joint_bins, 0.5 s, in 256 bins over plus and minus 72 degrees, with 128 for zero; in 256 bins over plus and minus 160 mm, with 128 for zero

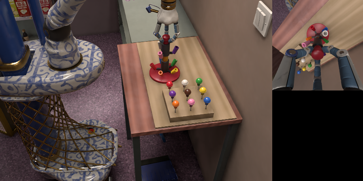R joints 46 38 66 96 -36 71 2, 519 -3 209, -1 0 -100, 90 44 -1, 24, tips 0 -21 146, 18 11 146, -16 9 145. Torso joints 543. Base. Camera 391 -1074 916, -1 73 -69, 100 -2 -4

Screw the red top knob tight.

117 117 107 128 143 121 217 15 128 129 127 127 127 127 129 128 127 128 128 128 128
